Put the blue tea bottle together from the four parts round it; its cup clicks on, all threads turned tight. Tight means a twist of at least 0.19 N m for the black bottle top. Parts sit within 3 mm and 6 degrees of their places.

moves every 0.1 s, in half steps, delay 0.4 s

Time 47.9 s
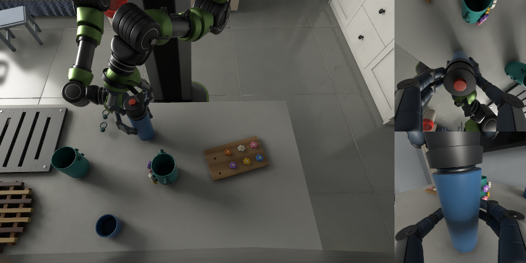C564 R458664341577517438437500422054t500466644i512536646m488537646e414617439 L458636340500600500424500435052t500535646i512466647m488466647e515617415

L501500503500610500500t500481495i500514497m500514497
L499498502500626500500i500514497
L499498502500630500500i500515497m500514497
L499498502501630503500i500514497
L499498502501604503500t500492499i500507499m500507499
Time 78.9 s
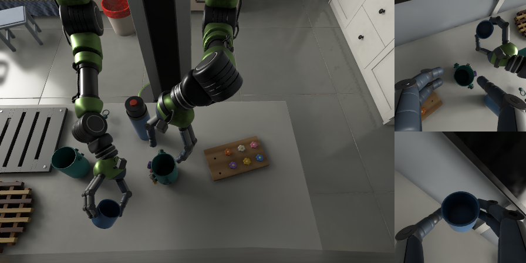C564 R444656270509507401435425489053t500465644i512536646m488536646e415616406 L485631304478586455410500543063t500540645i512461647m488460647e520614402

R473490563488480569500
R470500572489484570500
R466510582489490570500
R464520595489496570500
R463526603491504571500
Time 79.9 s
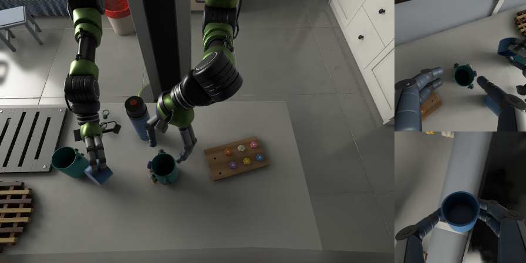C564 R435653299532514406537407499053t500465644i512536646m488536646e411617435 L485631304478586455410500543063t500540645i512461647m488460647e520614402

R476474569460542546500
R477462575454544543500
R486450584449540540500
R499436594448534537500
R518424593449522535500
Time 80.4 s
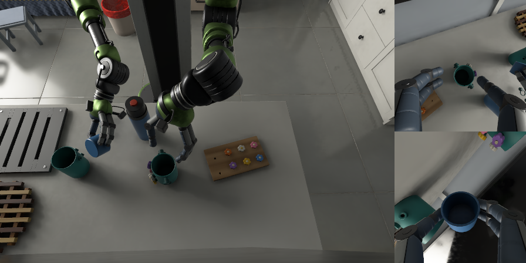C564 R428658320504511401575434496053t500465644i512536646m488536646e400614448 L485631304478586455410500543063t500540645i512461647m488460647e520614402

R539414588452512535500
R564412569459500534500
R587414546467490534500
R604426516476482537500
R612446486484476539500
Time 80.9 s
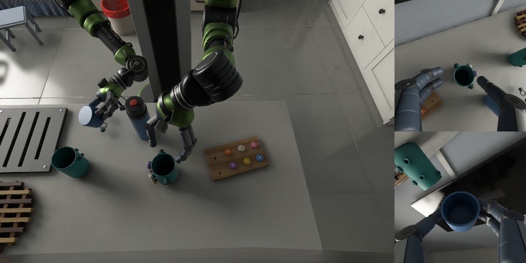C564 R425645339480472406590458493053t500465644i512536646m488536646e394615441 L485631304478587455410500543063t500540645i512461647m488460647e520614402

R603468470491476539500
R582488462495478532500
R556498468499484522500
R530502480
hold
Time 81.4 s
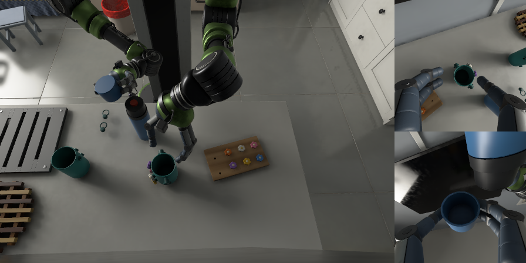C564 R445627348499447415598484508053t500465644i512536646m488536646e395616434 L485631304478587455410500543063t500540645i512461647m488460647e520614402

hold
hold
hold
R502508501497500501500
R503516502496500502500
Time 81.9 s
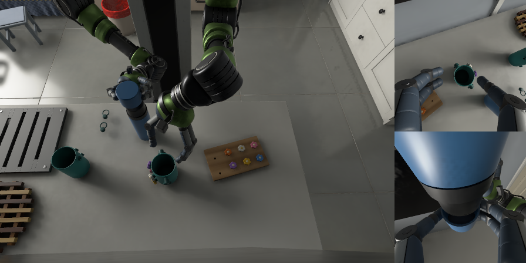C564 R457626342516447417598499519053t500465644i512536646m488536646e400617432 L485631304478587455410500543063t500540645i512461647m488460647e520614402

R504522500495500501500
R504522500495500501500
R503522502
R501526503
R501530503
R500536500
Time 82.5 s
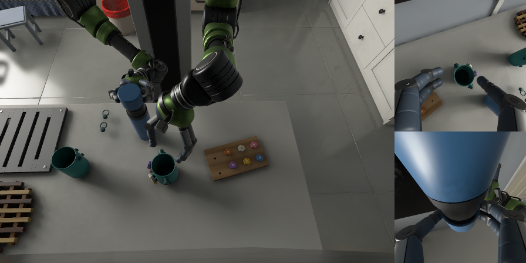C564 R458629341517445418598501519053t500465644i512536646m488536646e402617432 L485631304478587455410500543063t500540645i512461647m488460647e520614402

R500536500
R500536500
R501530503
R501526503
R499526502
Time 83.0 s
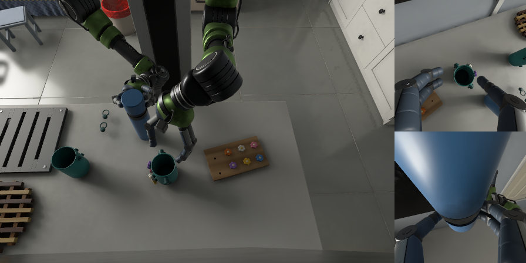C564 R458636341517444419598501519053t500465644i512536646m488536646e406618429 L485631304478586455410500543063t500540645i512461647m488460647e520614402

R499528502
hold
R499526502
hold
hold
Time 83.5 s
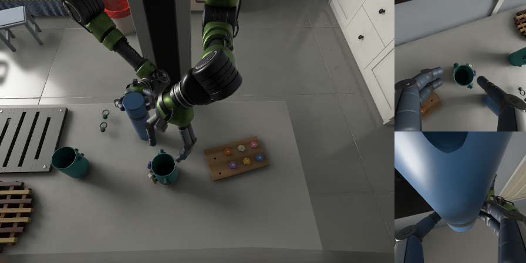C564 R458639342516443420598501519053t500465644i512535646m488536647e410618426 L485631305478586455410500543063t500540645i512461647m488460647e520614402

hold
R499514502
R499506502t500533488i500473493m500473493
R498502503t500512498i500491499m500490499
R498498503t500499500i500501500m500501500
Rt500498500i500502500m500502500
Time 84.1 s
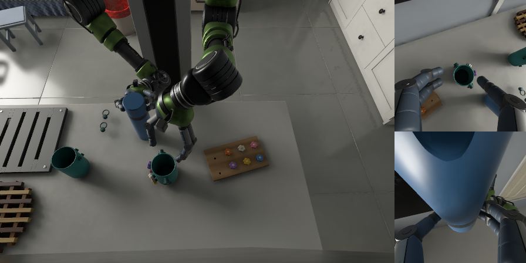C564 R458640341516442420598501519053t500465645i512535646m488536647e411618426 L485631304478586455410500543063t500540645i512461647m488460647e520614402

R501498503t500497500i500503500m500503500
Rt500496500i500503500m500504500
R500498504t500490501i500509500m500508500
R497498512t500490501i500508500
R496498523t500494501
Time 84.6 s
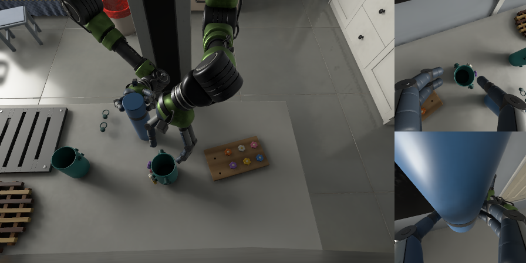C564 R458639341517444419598501519059t500462645i512537647m488538647e409618427 L485631304478587455410500543063t500540645i512461647m488460647e520615402

R491500539t500499500
R489500551
R489498551
R492498542
R495500525
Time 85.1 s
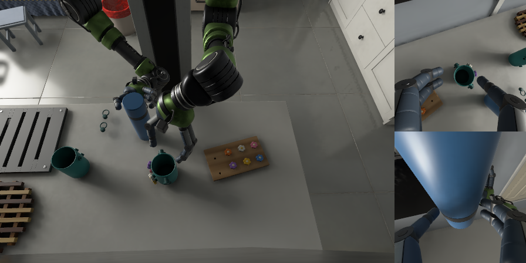C564 R458639344517445418598501519077t500452646i512546647m488546647e408618428 L485631304478586455410500543063t500540645i512461647m488460647e520614402

R498500511
hold
hold
R493494517490492501500
R485490530481484501500
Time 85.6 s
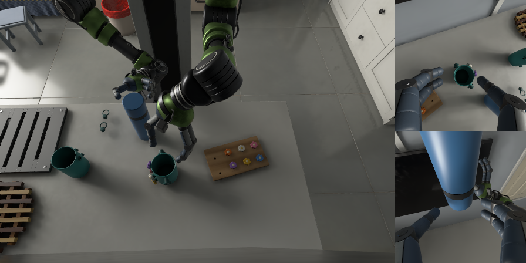C564 R456639352517445418598501519076t500453645i512546647m488546647e402617430 L485631304478587455410500543063t500540645i512461647m488460647e520614402

R478488543476476502500
R477488547474472501500
R479492552476470502500
R482494552477470503500
R486496545482474503500
R491498532487482502500
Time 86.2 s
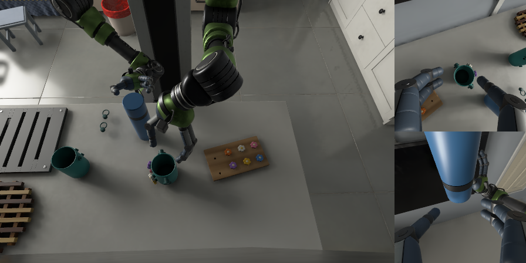C564 R454638357523438425596504527076t500453645i512546647m488546647e399617431 L485631304478586455410500543063t500540645i512461647m488460647e520614402

R496498519493490500500
hold
hold
R499500502
hold
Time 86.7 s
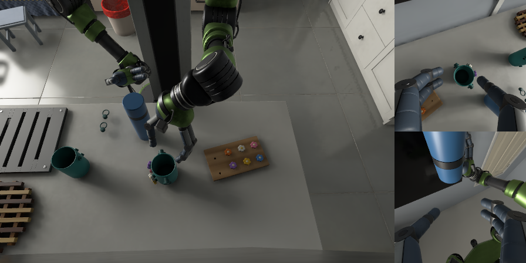C564 R450636367538428442589511545076t500453645i512546647m488546647e393615435 L485631304478587455410500543063t500540645i512461647m488460647e520614402

hold
hold
hold
hold
hold
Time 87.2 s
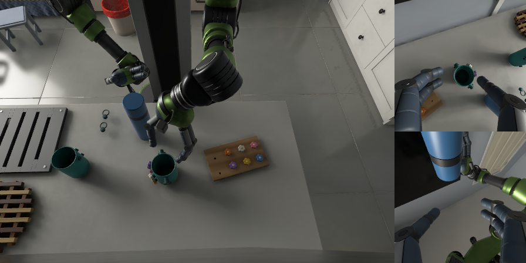C564 R450636368539427444588512546076t500453645i512546647m488546647e393615436 L485631304478587455410500543063t500540645i512461647m488460647e520614402

hold
hold
hold
hold
hold
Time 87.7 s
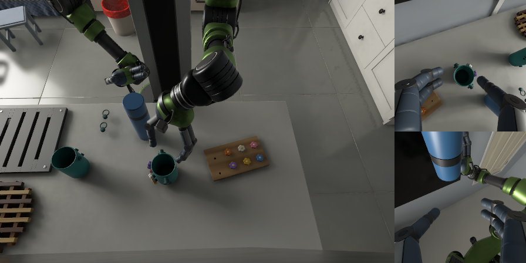C564 R450636368539427444588512546076t500453645i512546647m488546647e393615436 L485631304478586455410500543063t500540645i512461647m488460647e520614402

done
